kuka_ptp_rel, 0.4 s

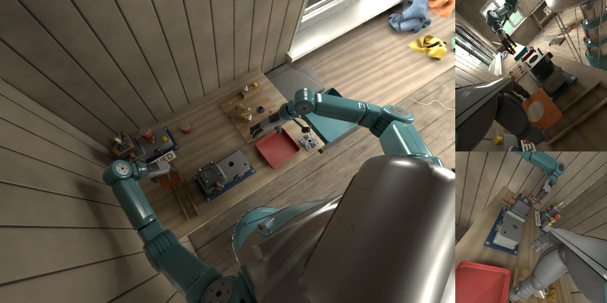R joints 51 46 -60 104 76 -59 -23, 441 -137 173, 0 0 -100, 34 94 0, 90, tips 15 -6 124, 21 99 125, 4 100 125. L joints 37 27 -5 71 65 -103 -83, 480 307 149, 0 -1 -100, -4 100 -1, 51, tips 15 -3 125, 15 -95 126, 7 -45 63. Torso joints 407. Base. Camera 167 164 993, 32 -14 -94, -46 -89 -3

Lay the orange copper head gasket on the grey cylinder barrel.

R: GRIP(90.9)
L: PTP_REL {A1 3.37, A2 7.49, A3 -8.41, A4 9.44, A5 12.01, A6 0.74, A7 12.16}
L: GRIP(36.5)
